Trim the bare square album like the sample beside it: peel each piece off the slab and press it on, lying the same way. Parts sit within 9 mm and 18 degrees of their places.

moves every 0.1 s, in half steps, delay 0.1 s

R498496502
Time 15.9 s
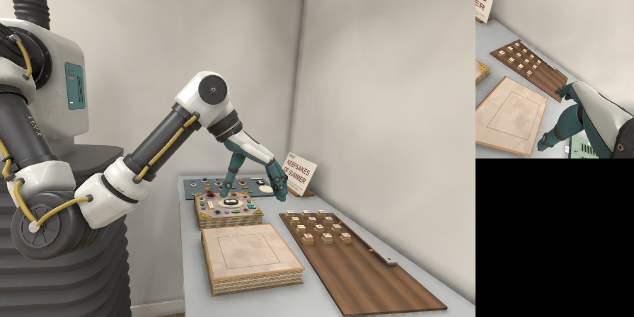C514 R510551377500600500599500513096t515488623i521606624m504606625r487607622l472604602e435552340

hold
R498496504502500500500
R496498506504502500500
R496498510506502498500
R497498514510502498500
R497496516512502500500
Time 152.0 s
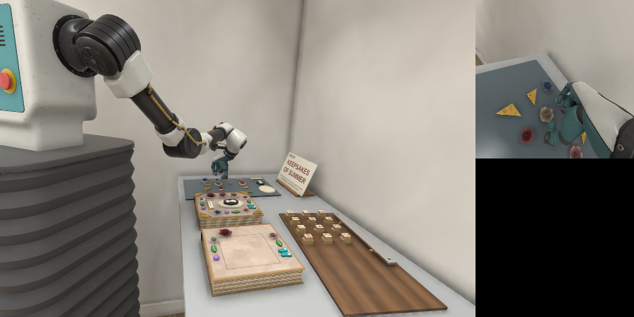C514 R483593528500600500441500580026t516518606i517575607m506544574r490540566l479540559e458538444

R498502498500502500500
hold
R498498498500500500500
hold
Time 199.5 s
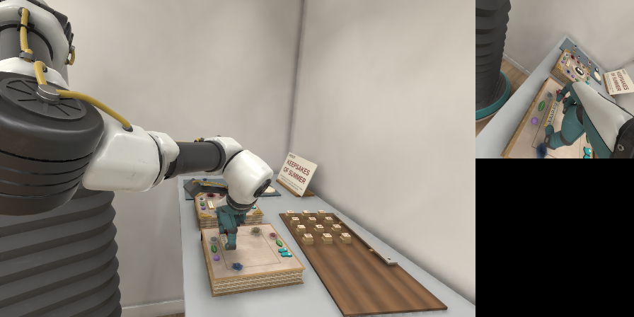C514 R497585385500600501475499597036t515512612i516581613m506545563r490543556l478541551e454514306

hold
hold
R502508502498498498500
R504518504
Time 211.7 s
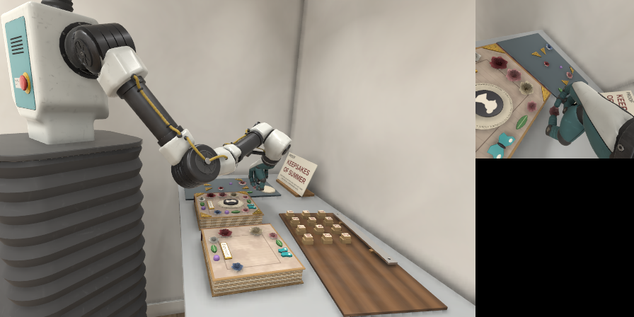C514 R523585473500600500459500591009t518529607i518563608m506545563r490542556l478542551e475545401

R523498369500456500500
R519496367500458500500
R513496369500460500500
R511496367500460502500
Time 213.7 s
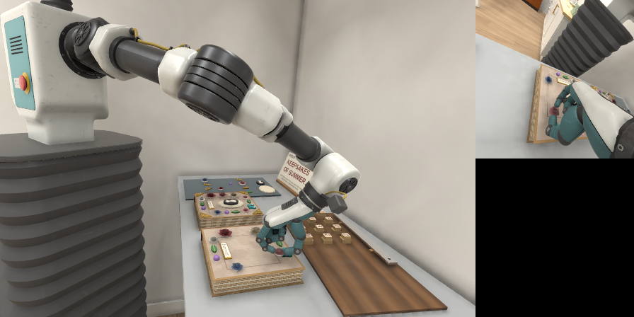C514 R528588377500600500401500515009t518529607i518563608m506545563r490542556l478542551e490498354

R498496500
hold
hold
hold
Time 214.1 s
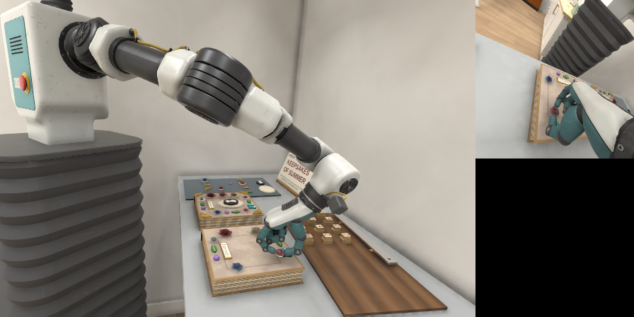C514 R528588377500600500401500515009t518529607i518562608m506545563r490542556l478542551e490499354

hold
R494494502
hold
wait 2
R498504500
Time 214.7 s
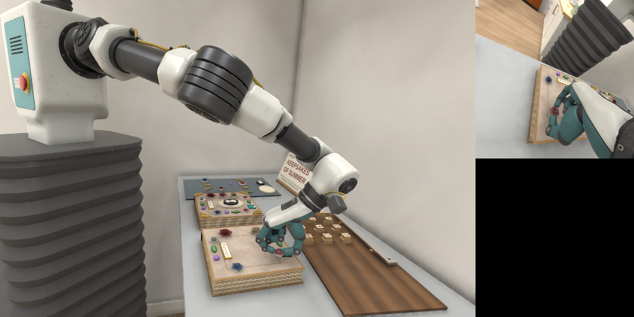C514 R528588377500600500401500515009t518529607i518562608m506545563r490542556l478542551e490498354

R498514498
R496522500502500500500
R496520500
R496514502
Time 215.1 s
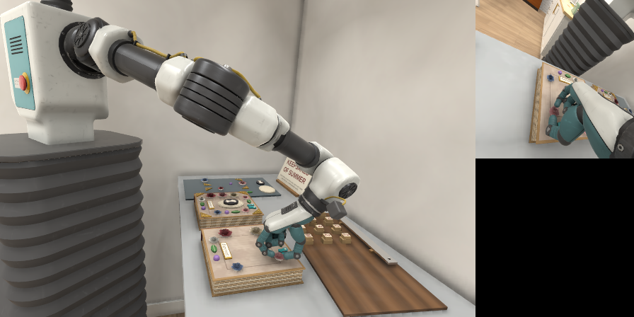C514 R528591377500600500401500515009t518529607i518562608m506545563r490542556l478542551e488504354

R498508502t500504498i501495498
R498502502t500501499i500498499
Rt500499500i500501500
Rt500496500i500503500
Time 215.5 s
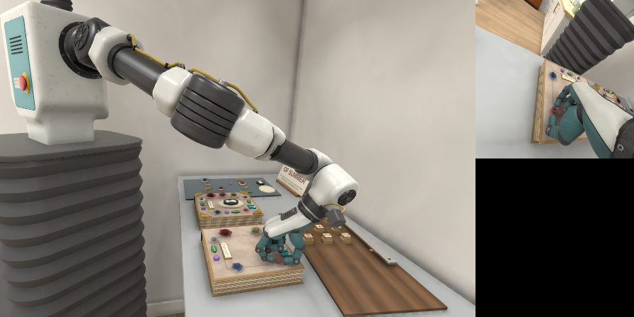C514 R528594377500600501401499515009t518529607i518563608m506545563r490542556l478542551e487508355

Ri500504500
hold
hold
R496490502
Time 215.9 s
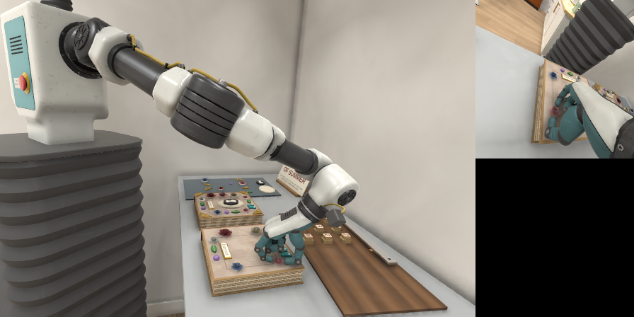C514 R528594377500600500401500515015t518526607i518566608m506545563r490542556l478542551e487508355

R496484502t500501500
R496480502m500499503r500499502l500499501
R496480502m500500506r500499504l500499504
Ri499500500m500500506l500499503
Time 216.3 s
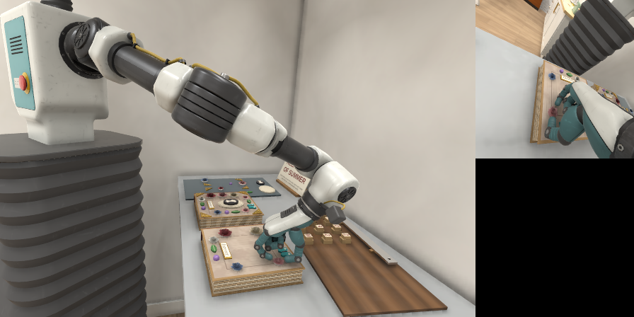C514 R528592377500600500401500515015t518526607i518567608m506545563r490542557l478541551e488505354

Rm500500506r500499506l501499505
Rm500499505l501499504
Rt500505500i501495500m500499505r500499505l501499505
hold
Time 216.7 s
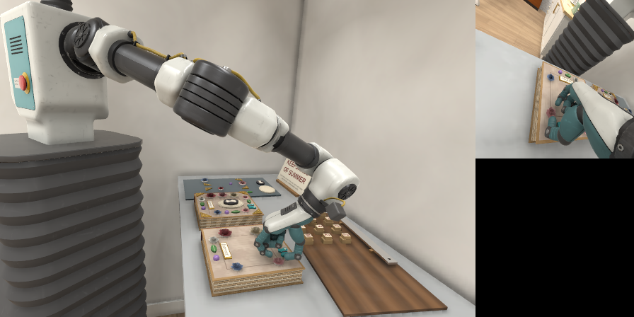C514 R528591377500600500401500515014t518527607i517567608m506544571r490540563l478540557e488503354

Ri501495500
Rt500503500i501495500
Ri501495500
Rt499498500i500495500
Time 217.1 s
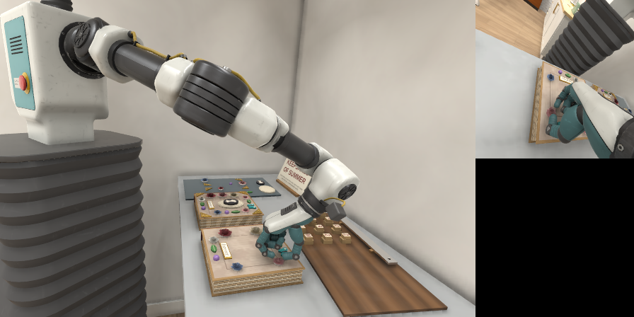C514 R528591377500600500401500515006t518531607i518561608m506543574r490540566l479539560e488503354

Rt500496500i500495500
Ri500495500
Rt500498499i500495499
Rt500504499i500498499m500500499l500500499
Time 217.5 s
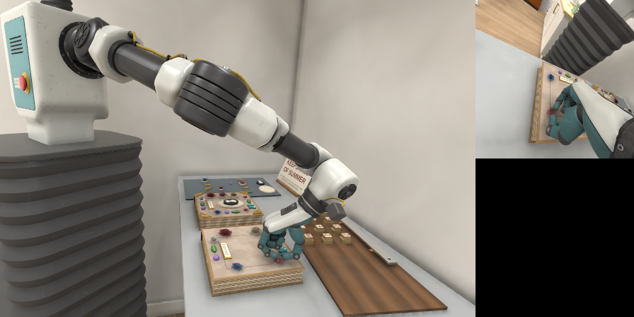C514 R528591377500600500401500515005t518529607i519554608m506543574r490540566l479539560e488503354

Rt500505500i500498500m499500500l501500500
Rt500505500i500498500
Rt500505500m500500501
Rt500505500
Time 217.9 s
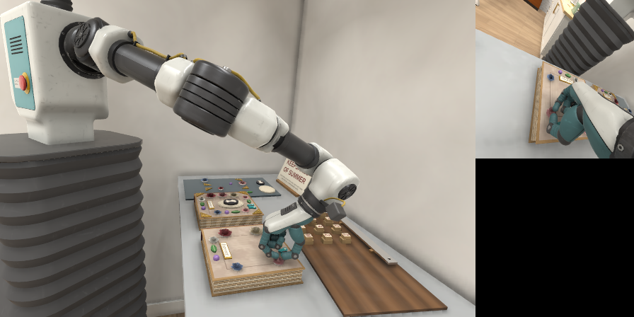C514 R528591377500600501401500515000t518533607i519552608m506543574r490540566l479539560e488503354

R496498502t500505500
R496504502t500504500
R496508502t500505500
R498508500t500505500
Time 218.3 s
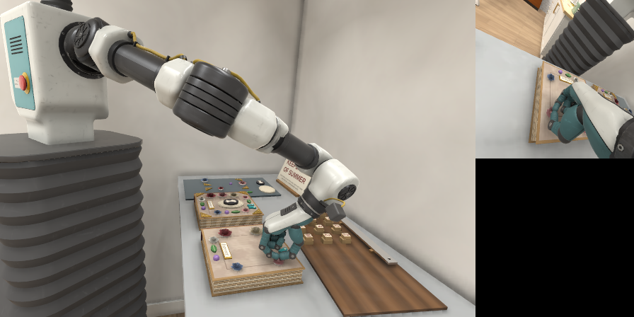C514 R528591377500600500401500515000t517538607i519551608m506543574r490540566l479539560e488504354

R498508500t500501499i500498499m500500499
Rt501503498i501495498m500500497r500501498l500500498
Rt501505497i501493497r500500497l500500497
Ri501494498m500500497
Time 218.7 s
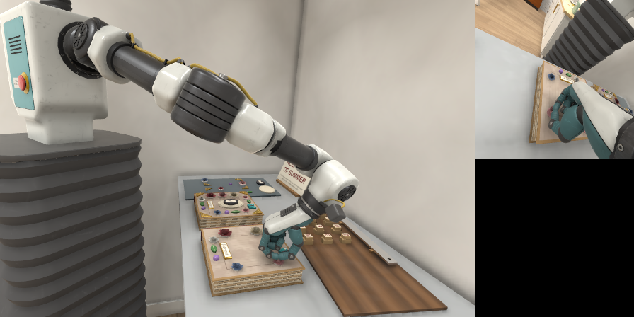C514 R528592377500600500401500515000t517540605i519551606m507543573r490540565l479539559e487506355

Rt501505498m500500497r500500497l501500497
Rm500500497r500500497
R498498500m500500497l501501498
R498490502i501495498r500500498l500500498
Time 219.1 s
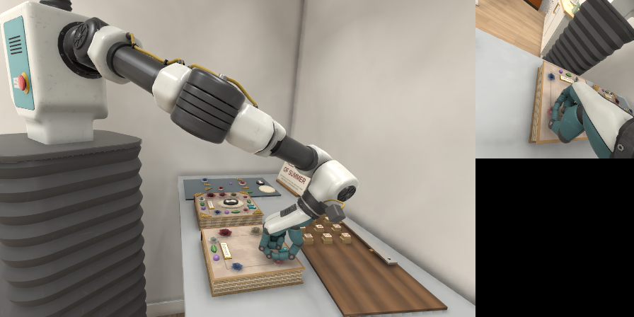C514 R528592377500600500401500515000t517540605i519550606m507543570r490540562l479539556e487506355

R501478514500506500500t500499501i500502500m499500500r500501500l501500500
R503468532500514500500t499489501i498515501m500500502r500500502l500500502
R510472562500526498500t498480501i497519501m500500502l500500502
R518484589500536498500t499482500i497521500m500500502r500501504
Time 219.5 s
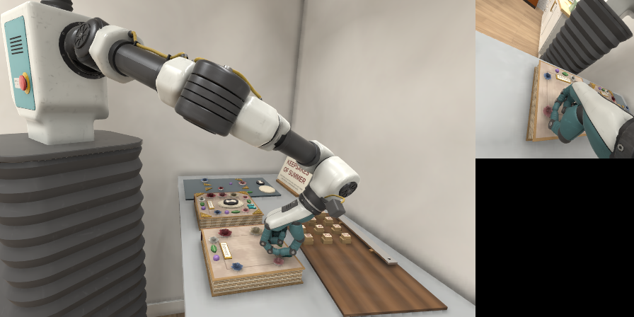C514 R529589380500600500402499519000t517538606i519554607m506543569r490540561l479540555e489502354

R525494613500542500500i498513500m500500505l500500502
R529498625500546500500t500496500r500500502
R529498633500548500500t500498500r500500502l500500502
R529496635500548500500l500500502
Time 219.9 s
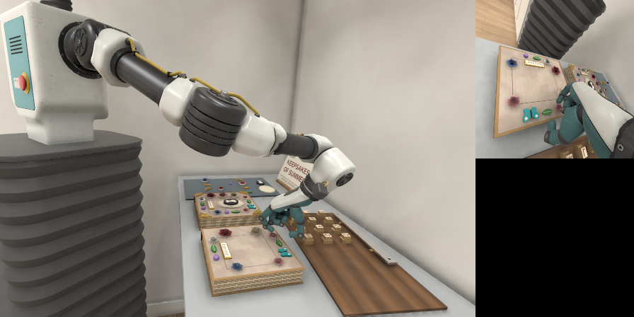C514 R534587401500600500411500545024t516520606i516574608m506543574r490541565l479540558e489514362

R527496637500546500500r500500501
R525498635500546498500
R521498635500546498500
R519498633500546498500
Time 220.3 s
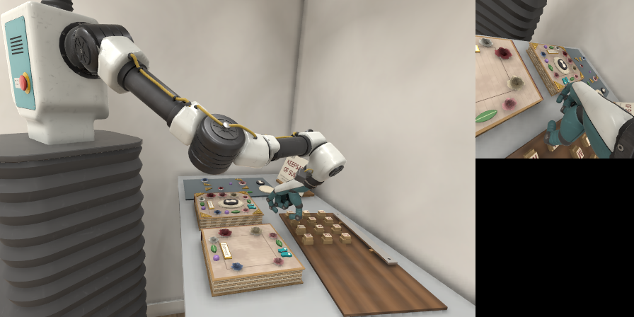C514 R540587428499600500430500572025t516519606i516575608m506543575r490541566l478540559e489526379

R517496637500546498500
R515496635500546498500
R511498638500548498500
R505498636500550498500
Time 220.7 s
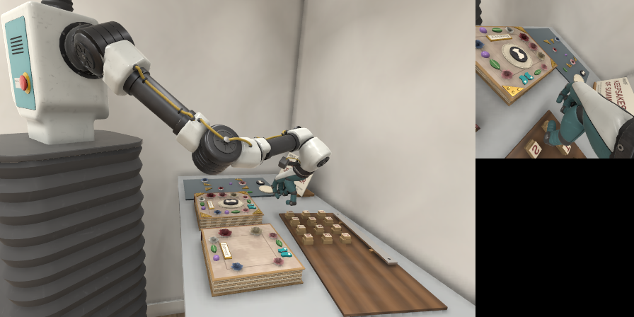C514 R544587456499600500456500590025t516519606i516575608m506543575r490541566l478540559e488533399

R499498634500552498500
R495498632500552498500
R489500623500550498500
R483498615500550496500
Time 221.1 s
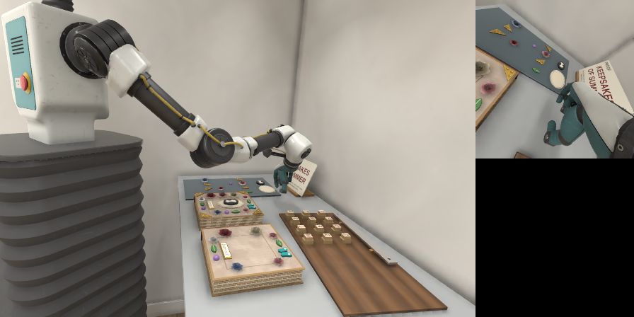C514 R544587487499600500495500600025t516519606i516575608m506543575r490541566l478540559e481536423

R474500603500548496500
R470500593500546498500
R465500581500544498500
R463498576500542498500
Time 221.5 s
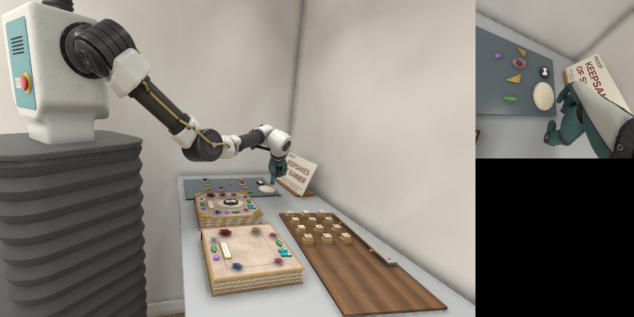C514 R540587508499600500527501596025t516519606i516575608m506543575r490541566l478540559e471537438

R459498568500538498500
R454498562500538498500
R450498554500536500500
R446498548500534500500
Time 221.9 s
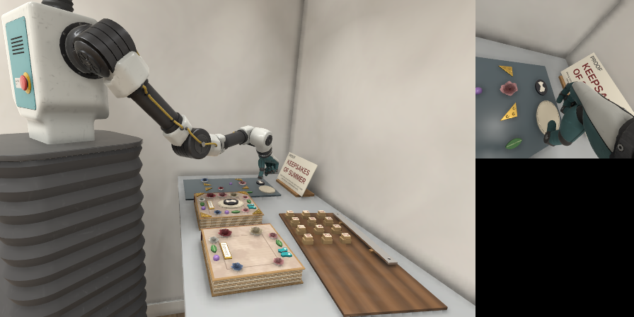C514 R533587520500600500550500587025t516519606i516575608m506543575r490541566l478540559e463538445

R442498544500534500500
R440498540500534498500
R437498537500534498500
R439498532500530500500
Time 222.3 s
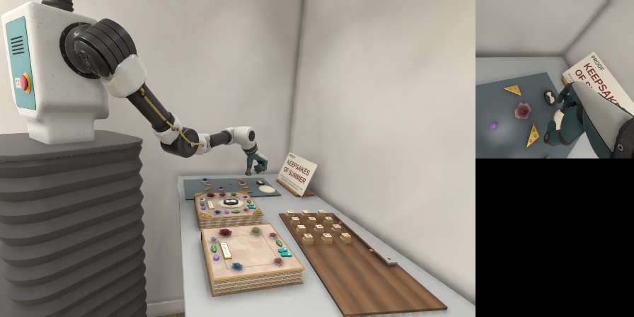C514 R522587530499600500569500572025t516519606i516575608m506543575r490541566l478540559e452538453

R449508522500524500500
R465516515500516500500
R482524505
R494524502
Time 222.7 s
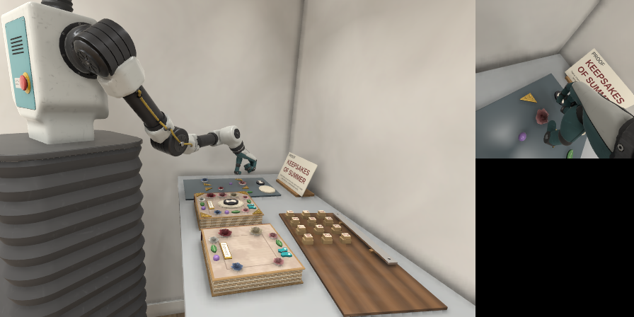C514 R511590535499600500581500559025t516519606i516575608m506543575r490541566l478540559e444538457

R498522498
R498514500
R496506500
hold
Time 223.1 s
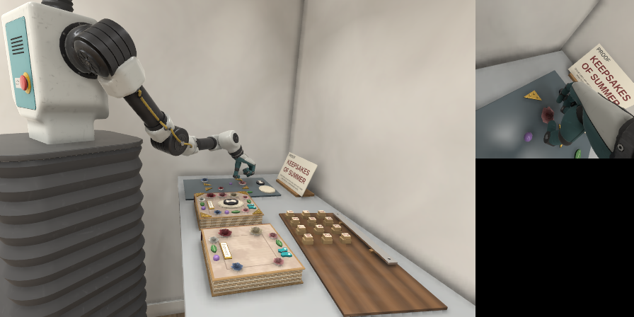C514 R511594535499600500581500559025t516519606i516575608m506543575r490541566l478540559e445537457

hold
R498496498
hold
R498502498
R496514496
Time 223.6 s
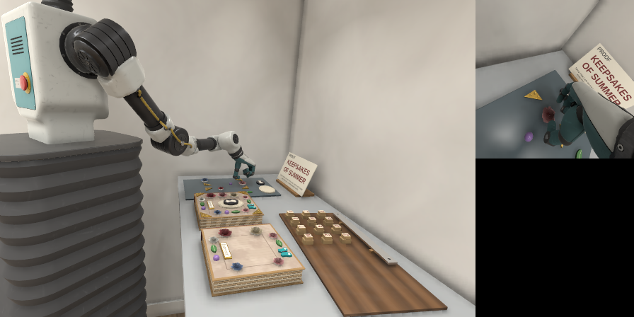C514 R511595535499600500581500559025t516519606i516575608m506543575r490541566l478540559e445537457

R496522496
R496526496
R498522498500502498500
R498516500
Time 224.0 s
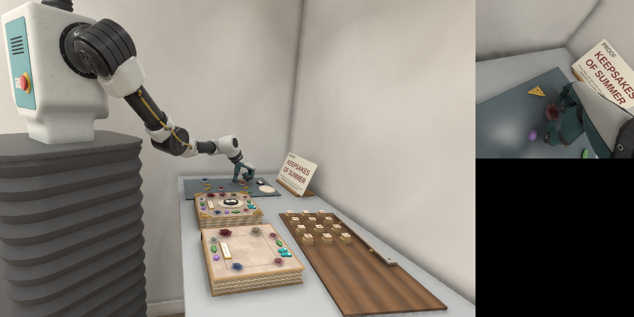C514 R511600535499600500581501559025t516519606i516575608m506543575r490541566l478540559e445537456

R498508500
hold
hold
Rt501505500i501495500
hold
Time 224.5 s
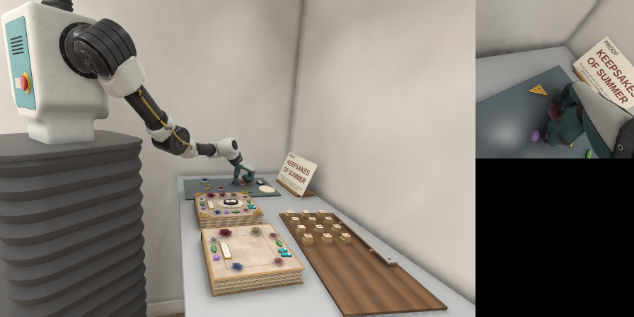C514 R511602535500600500581500558024t516519606i516574608m506543575r490541566l478540559e446537457

hold
Ri500495500
Ri500495500
Rt500502500i500495500
Rt500501500i500499500
Rt500501499i501498499m500500499r500500499
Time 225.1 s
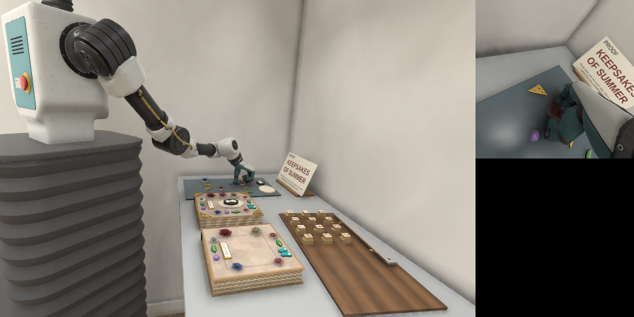C514 R511602535500600500581500558017t517524607i517568608m506543575r490541566l478540559e446537457

Rt500503498i501495498m500500497r500500497l501500498
Rt500505498i501493497
Rm500500497r500500497l501500497
Rt500505499i501492498m500500497r500500497
Rm500500497l500500498
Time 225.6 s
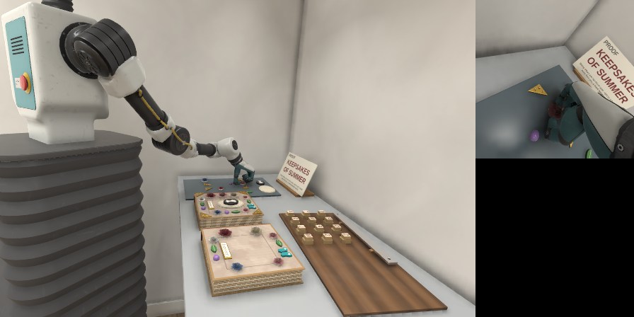C514 R511602535500600500581500558016t517525606i517568608m506543571r490540562l479540557e446537457

Rm500500497r500500497l500500498
Rm500500497r500500497l500500498
hold
R496496500m500500497r500501497l500501498
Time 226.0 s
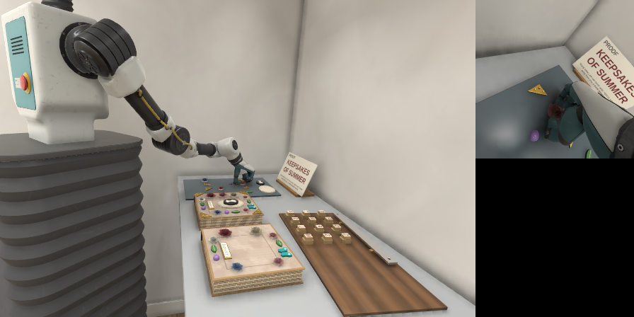C514 R511602535500600500581500558016t517525607i517568608m506543567r490540559l479540554e446537457

R496494500
R496490500
R498484498i501493497m500501498r499501499l500501498
R498472500
R498456500
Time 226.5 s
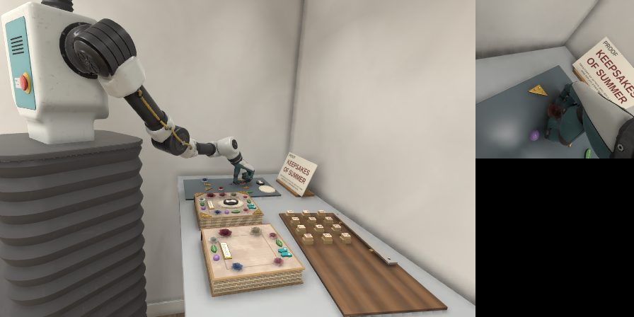C514 R511601535500600500581500558016t517524607i517568608m506544565r490541557l478541552e445537457

R504444496500498500500t500506498m500501499r500501499
R511442484500494500500
R527446463500488500500
R542452438500480500500
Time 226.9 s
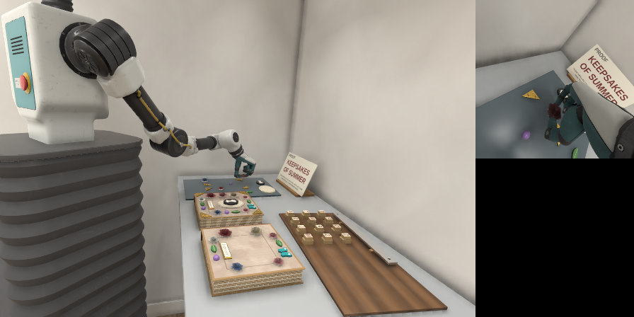C514 R512592534500600500580500560017t517524607i517568608m506545563r490542556l478541551e444539455

R551458418500474500500
R548466402498468500500
R538474396498466500500
R526482397500464500500
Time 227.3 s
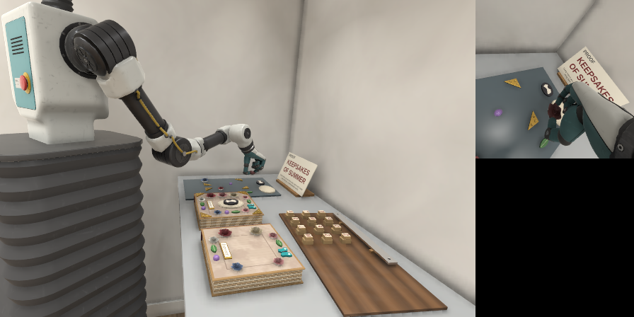C514 R522584518500600500569500572017t517524607i517568608m506545563r490542556l478541551e450545444

R514488399500464500500
R506490400500462500500
R498492404500462500500
R492492406500462502500
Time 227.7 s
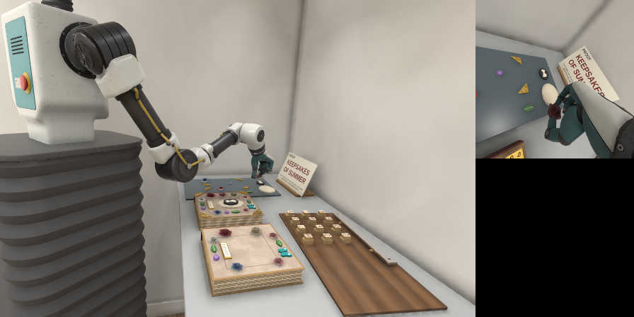C514 R526581495501600500546500589017t517524607i517568608m506545563r490542556l478541551e461552418

R486492410500462502500
R481492415500462502500
R475494419500460502500
R471494421500460502500
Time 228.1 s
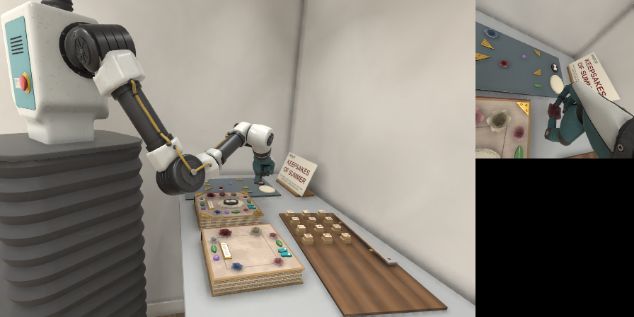C514 R524580479501600500523500597017t517524607i517568608m506545563r490542556l478541551e467551400

R465492423500458500500
R461492425500456500500
R459494430500454502500
R459494434500454502500
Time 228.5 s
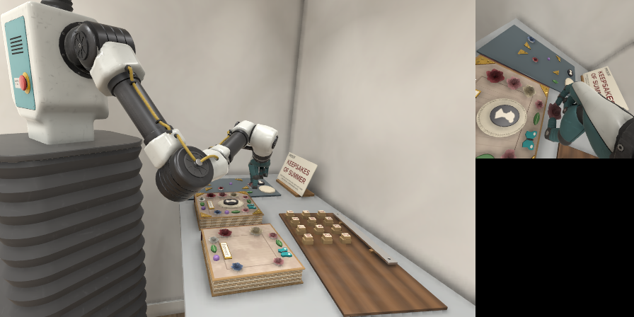C514 R516579462501600500489500599017t517524607i517568608m506545563r490542556l478541551e476537371

R464494445500460502500
R472496461500472502500
R483498479500484502500
hold
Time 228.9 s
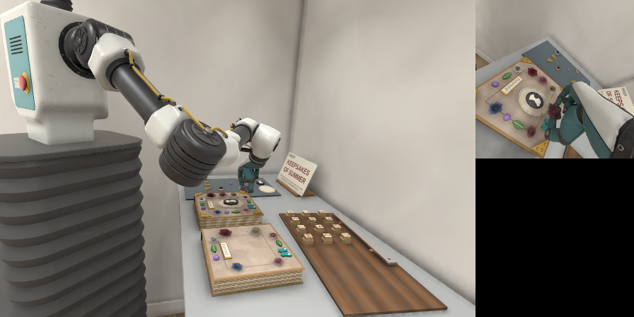C514 R509579451500600500465500594017t517524607i517568608m506545563r490542556l478541551e481524361

hold
hold
hold
hold
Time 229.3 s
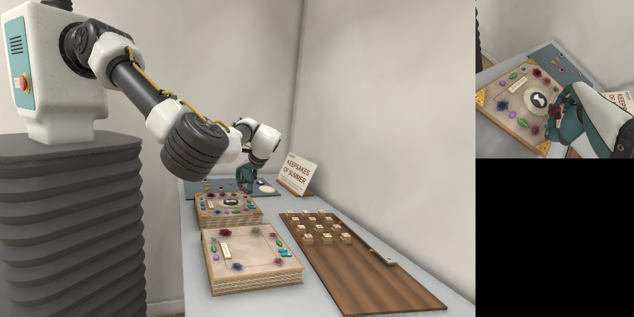C514 R509579451500600500463500593017t517524607i517568608m506545563r490542556l478541551e481524361

R502498502
hold
hold
hold
